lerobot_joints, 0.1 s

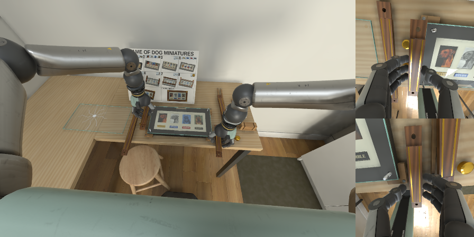R joints 93 39 -115 115 -67 -7 -106, 441 -181 24, -1 2 -100, -1 -100 -2, 35, tips 0 -27 144, 23 25 146, 0 25 146, -23 25 146. L joints 99 35 -114 93 -70 6 -121, 555 212 71, 0 0 -100, 1 -100 0, 22, tips 0 21 144, 23 -19 146, 0 -19 146, -23 -19 146. Torso joints 708. Base. Head 4 54. Camera 128 5 645, 58 4 -82, 7 -100 0
{"right_j1.pos": 92.7, "right_j2.pos": 39.3, "right_j3.pos": -114.7, "right_j4.pos": 114.7, "right_j5.pos": -67.3, "right_j6.pos": -7.1, "right_j7.pos": -105.8, "right_grip.pos": 28, "right_thumb_x.pos": 0.0, "right_thumb_y.pos": -27.4, "right_thumb_z.pos": 144.5, "right_index_x.pos": 23.0, "right_index_y.pos": 25.4, "right_index_z.pos": 146.4, "right_middle_x.pos": 0.0, "right_middle_y.pos": 25.2, "right_middle_z.pos": 146.2, "right_ring_x.pos": -23.0, "right_ring_y.pos": 24.6, "right_ring_z.pos": 146.4, "left_j1.pos": 98.5, "left_j2.pos": 34.8, "left_j3.pos": -114.4, "left_j4.pos": 93.3, "left_j5.pos": -69.9, "left_j6.pos": 5.8, "left_j7.pos": -121.5, "left_grip.pos": 18, "left_thumb_x.pos": 0.0, "left_thumb_y.pos": 20.8, "left_thumb_z.pos": 144.1, "left_index_x.pos": 23.0, "left_index_y.pos": -19.2, "left_index_z.pos": 146.1, "left_middle_x.pos": 0.0, "left_middle_y.pos": -19.2, "left_middle_z.pos": 145.9, "left_ring_x.pos": -23.0, "left_ring_y.pos": -18.8, "left_ring_z.pos": 146.2, "t1.pos": 708.3, "forward.pos": 0.0, "left.pos": 0.0, "turn_left.pos": 0.0, "pan.pos": 4.0, "tilt.pos": 54.5}

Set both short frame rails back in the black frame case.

{"right_j1.pos": 92.5, "right_j2.pos": 39.4, "right_j3.pos": -114.8, "right_j4.pos": 114.6, "right_j5.pos": -67.1, "right_j6.pos": -7.3, "right_j7.pos": -106.1, "right_grip.pos": 28, "right_thumb_x.pos": 0.0, "right_thumb_y.pos": -28.1, "right_thumb_z.pos": 144.7, "right_index_x.pos": 23.0, "right_index_y.pos": 25.4, "right_index_z.pos": 146.3, "right_middle_x.pos": 0.0, "right_middle_y.pos": 25.3, "right_middle_z.pos": 146.2, "right_ring_x.pos": -23.0, "right_ring_y.pos": 24.7, "right_ring_z.pos": 146.3, "left_j1.pos": 98.5, "left_j2.pos": 34.8, "left_j3.pos": -114.4, "left_j4.pos": 93.3, "left_j5.pos": -69.9, "left_j6.pos": 5.8, "left_j7.pos": -121.5, "left_grip.pos": 6, "left_thumb_x.pos": 0.0, "left_thumb_y.pos": -1.4, "left_thumb_z.pos": 135.0, "left_index_x.pos": 23.0, "left_index_y.pos": -6.5, "left_index_z.pos": 141.3, "left_middle_x.pos": 0.0, "left_middle_y.pos": -8.0, "left_middle_z.pos": 142.3, "left_ring_x.pos": -23.0, "left_ring_y.pos": -4.2, "left_ring_z.pos": 140.5, "t1.pos": 708.3, "forward.pos": 0.1, "left.pos": -0.1, "turn_left.pos": 0.0, "pan.pos": 3.9, "tilt.pos": 54.4}
